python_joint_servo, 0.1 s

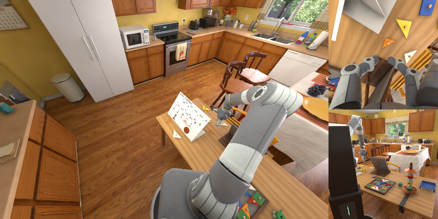R joints 36 50 17 90 -34 48 4, 625 -250 200, 3 -3 -100, 91 -41 4, 23, tips 0 -24 176, 30 125 157, 0 22 178, -30 125 157. Torso joints 875. Base. Camera 18 164 1002, 66 7 -75, 11 -99 0
arm.servo_j([0.625, 0.875, 0.304, 1.570, -0.597, 0.830, 0.065])
arm.gripper.move(0.023)
arm.move_thumb(0.000, -0.024, 0.176)
arm.move_index(0.030, 0.125, 0.157)
arm.move_middle(0.000, 0.022, 0.178)
arm.move_ring(-0.030, 0.125, 0.157)
torso.move(0.875)
base.move(0.000, 0.000, 0.000)

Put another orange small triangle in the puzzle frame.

arm.servo_j([0.582, 1.025, 0.266, 1.436, -0.583, 0.785, 0.130])
arm.move_thumb(0.000, -0.025, 0.176)
arm.move_index(0.030, 0.124, 0.157)
